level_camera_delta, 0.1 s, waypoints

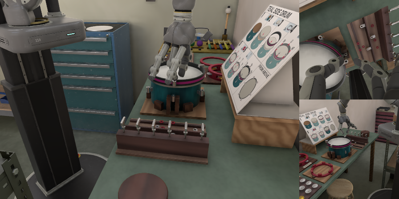R 97 286 735, -4 100 -6, -57 -7 -82, 26, tips 0 -26 175, 30 124 157, 0 23 178, -30 124 157. Base. Camera 468, -1 47 88, 100 2 0

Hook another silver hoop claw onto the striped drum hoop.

R507509482501517500496t500503500i500501500m500499500r500500500 B501500500
